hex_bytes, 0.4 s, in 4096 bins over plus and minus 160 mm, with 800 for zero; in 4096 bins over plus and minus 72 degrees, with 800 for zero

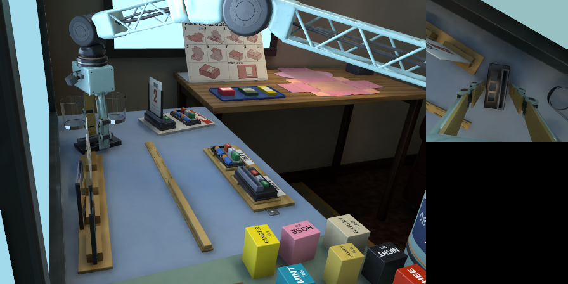R -343 505 1112, 0 100 0, -67 0 75, 77. Base. Camera 1402, 3 41 91, 100 -7 0

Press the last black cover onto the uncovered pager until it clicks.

7FD801843800800800906800800800
